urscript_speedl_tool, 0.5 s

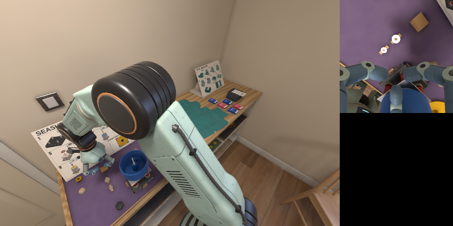R -311 560 293, 2 100 -2, 52 0 86, 23, tips 0 -21 131, 16 10 131, -16 9 131. Base. Camera 1571, 0 64 77, 100 0 0

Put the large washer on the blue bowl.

speedl(in_tool([0.026, -0.019, 0.105, -0.01, 0.01, -0.25]), a=5)
rq_move(210)
set_thumb([0.000, 0.000, 0.002])
set_index([0.004, 0.002, 0.002])
set_middle([-0.004, 0.003, 0.003])
set_base([0.000, 0.000, 0.000])
